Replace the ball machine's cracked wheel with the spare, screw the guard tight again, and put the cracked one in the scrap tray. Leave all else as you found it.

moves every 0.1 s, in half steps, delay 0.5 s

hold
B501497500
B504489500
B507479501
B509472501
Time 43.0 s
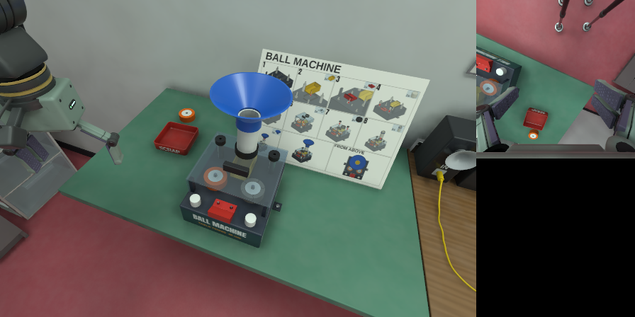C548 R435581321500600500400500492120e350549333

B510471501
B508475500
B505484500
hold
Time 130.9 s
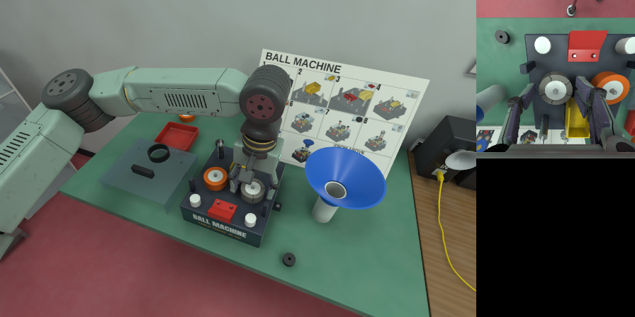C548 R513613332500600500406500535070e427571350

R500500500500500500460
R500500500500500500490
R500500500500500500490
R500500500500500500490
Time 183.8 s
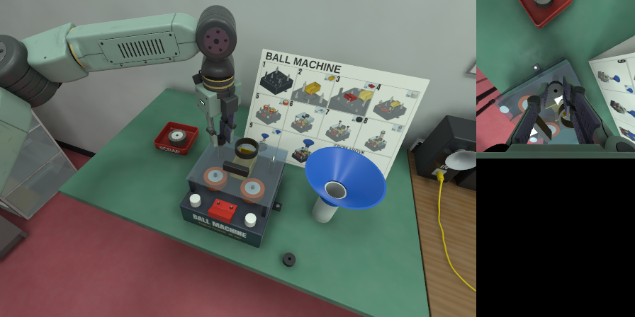C548 R493602362500600500583500556026e405557350

R500500500500616500500
R499500502500618500500e503498500
R499500502500618500500
R499500502500618500500
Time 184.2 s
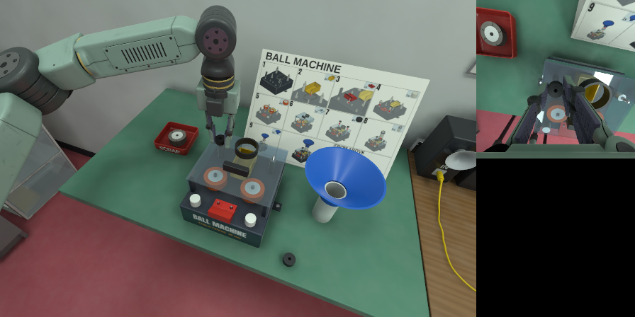C548 R493602362500600500597500474026e406562352

R499500502500618500500e500492497
R499500502500616500500
R499500502502616501500
R499500502502616501500e501492498
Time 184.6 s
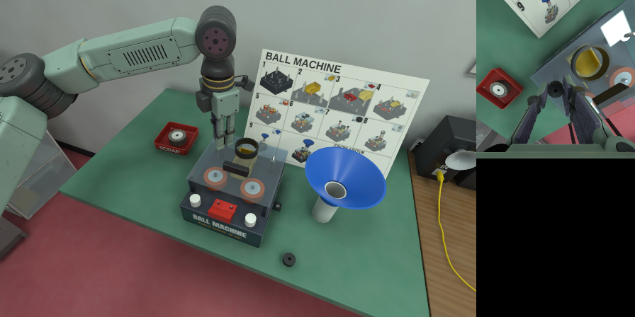C548 R493602362500600500543500410026e406566353

R499500502500616500500
R499500502500616500500
R499500502500616500500e500492497
R499500502500618500500
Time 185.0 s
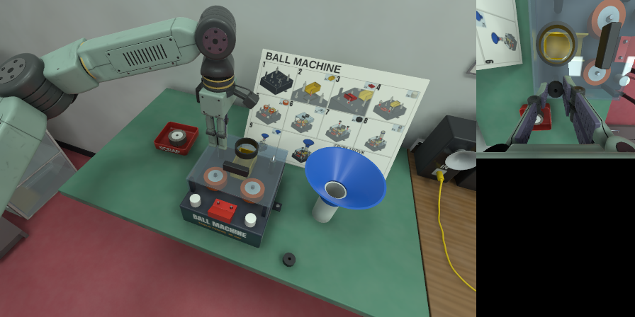C548 R493602362500600500459500409026e406566353

R500500503502618501500
R500498503502616501500e497494498
R500498503501618498500e495486497
R500498503500616500500
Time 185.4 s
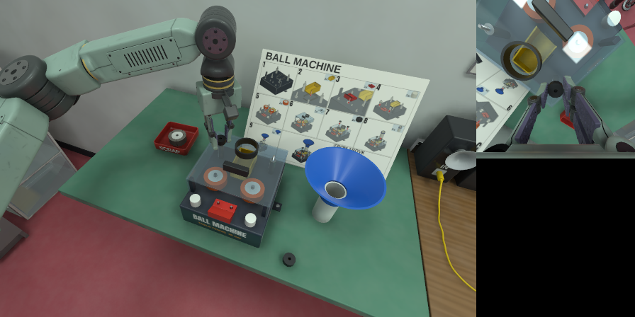C548 R493602362500600500404500472026e407567354

R500498503500608500510
R500498503501568498500
R500500500501524498500
R500500500500504500500
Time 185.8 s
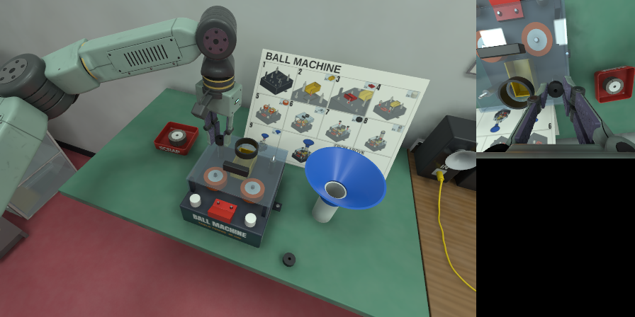C548 R493602362500600500423500564026e406565353

R500500500500492500500
R500500500500450500500
R500500500500406500500
R500500500500384500500
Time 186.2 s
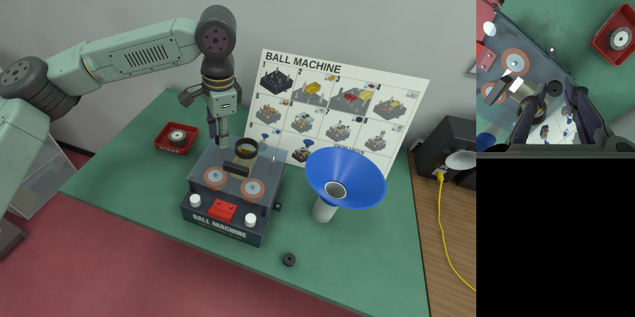C548 R493602363500600500465500594036e407567354

R500500500500380500500
R500500500500380500500
R500500500500380500500
R500500500500382500500
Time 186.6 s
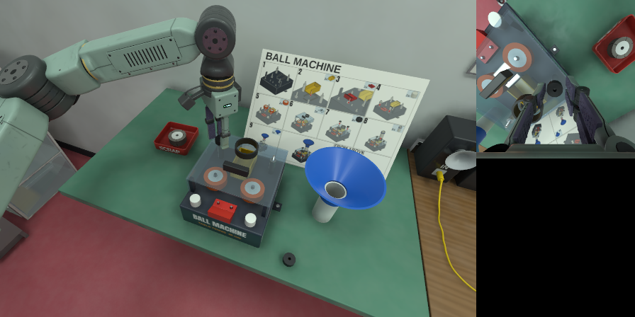C548 R493602363500600500444500583036e407567354

R500500500500382500500
R500500500500380500500
R500498500500382500500e493490495
R500500500501382498500
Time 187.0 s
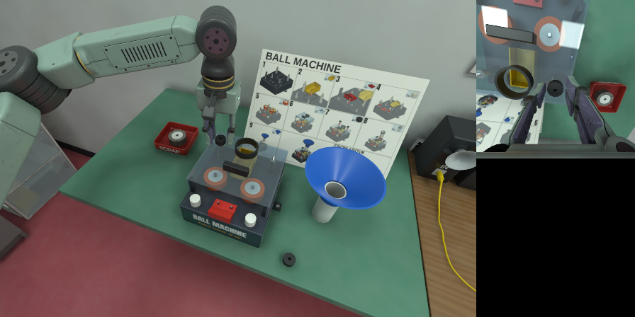C548 R493602363500600500400500509036e406562352

R500500500501380498500e496504502
R500500500500380500500
R500500500498382499500e500506503
R500500500500382500500e500506503
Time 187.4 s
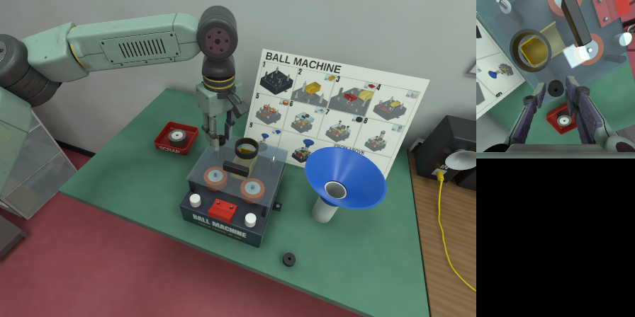C548 R493602362499600500429500429036e405556350

R500500500500382500500e500500500
R500500500500380500500e500502500
R500500500500380500500
R499500502500380500500e500500500
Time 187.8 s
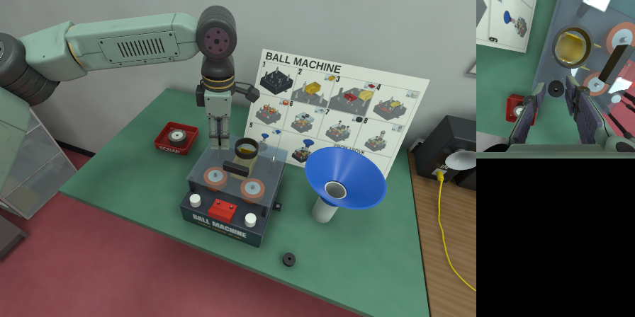C548 R493602363500600500511500401036e405556350

R500498500500382500500e500500500
R500500500500380500500e500500500
R500500500500380500500e500500500
R500500500500384500500e501496498
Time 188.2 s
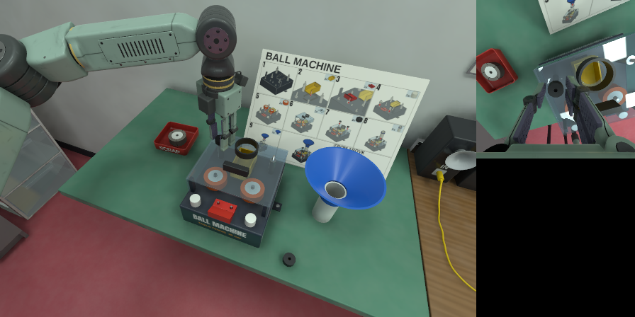C548 R493602362500600500583500445036e405556350

R500500500500388500464e500506503
R500500500500428500500
R500502500
hold
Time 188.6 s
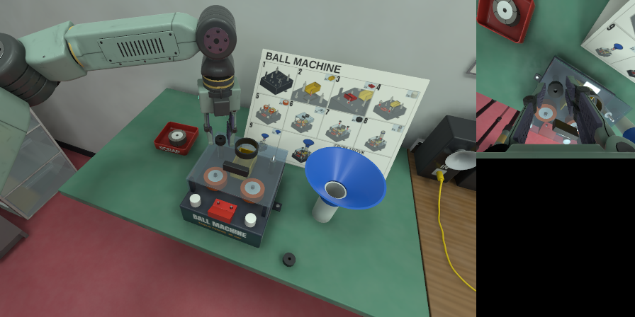C548 R493602363500600500596500529036e405556350

R502502501
hold
hold
hold
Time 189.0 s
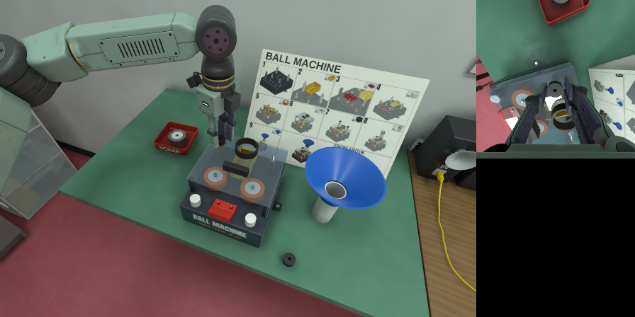C548 R493602362500600500559500581028e405556350

R502502501500508500500
R502502501500548500500
R502502501500592500500
R502502501500612500500
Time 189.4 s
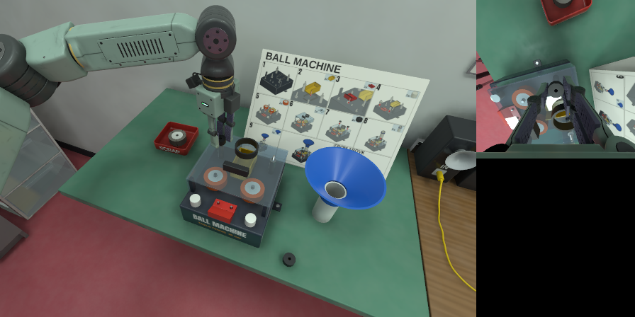C548 R493602362500600500559500581026e405556350

R502502501500616500500e506532512
R502502501500618500500
R500502500500618500500
R500502500500616500500
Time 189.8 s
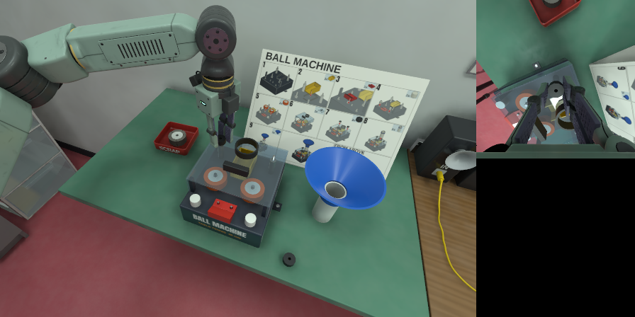C548 R493602362500600500576500565026e405557350

R500502500499618502500e503508502
R500502500499616502500e498498499
R500502500500614500500
R498502499500614500500
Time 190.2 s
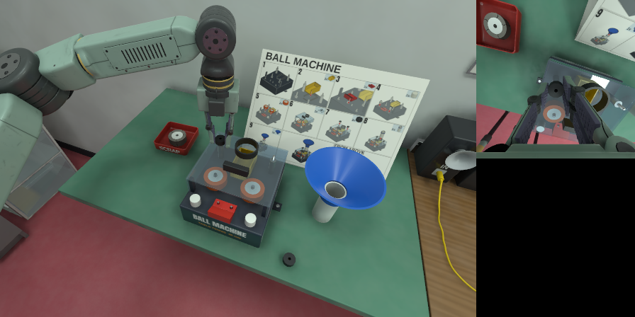C548 R493602363500600500599500487026e406563353

R498502499500616500500e498496499
R498502499499618502500
R497502500499614502500
R497500500500614500500e498494499
